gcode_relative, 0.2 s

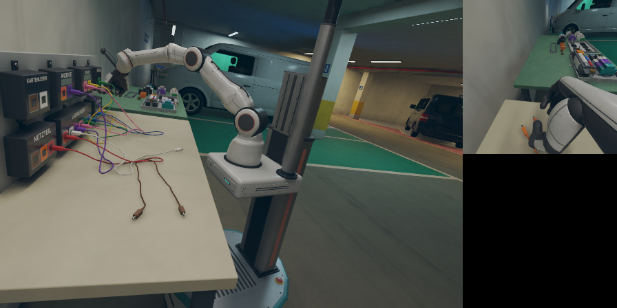R 583 -738 957, 56 -14 -82, -40 -91 -11, 18, tips 24 39 155, 24 95 157, 9 62 106, -14 57 94, -30 55 85. Base. Camera 640 824 1210, -50 -81 -31, -86 47 18

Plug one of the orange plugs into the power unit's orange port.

G91 G1 X-1.0 Y-2.1 Z-24.8 A0.9 B0.8 C0.0 S18.6
